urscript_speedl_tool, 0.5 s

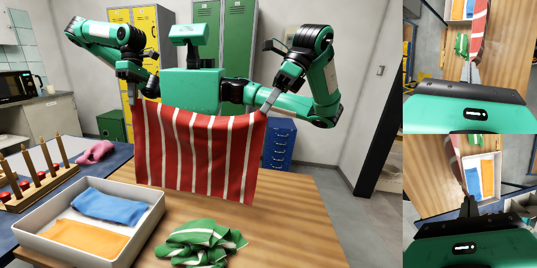R -230 141 634, -1 95 -31, -26 -30 -92, 2. L 176 136 517, -52 84 -14, 30 33 90, 2. Base. Camera 516, 0 38 93, 100 0 0

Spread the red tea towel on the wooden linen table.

speedl(in_tool([-0.011, -0.059, 0.081, 0.07, 0.00, 0.01]), a=5) # right
rq_move(255) # right
speedl(in_tool([-0.041, 0.061, 0.069, -0.07, 0.00, -0.04]), a=5) # left
rq_move(242) # left
set_base([0.000, 0.000, 0.000])
